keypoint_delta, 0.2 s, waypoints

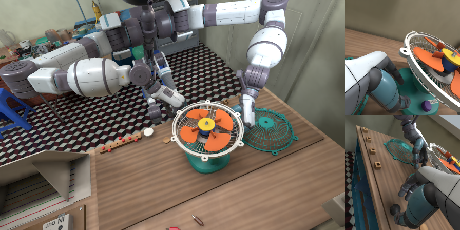R -57 584 535, 1 100 1, 91 0 -42, 42, tips 21 27 154, 34 89 155, 9 89 154. L 130 578 419, -77 61 -17, -34 -17 93, 19, tips 21 -30 153, 23 -85 154, 9 -54 93. Base. Camera 1454, -10 73 67, 99 13 0

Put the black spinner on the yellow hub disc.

R502516499502500499494500502t500500500i500500500m500500500 L500500500502501496499499504t500500500i500500500m499500499 B500500500
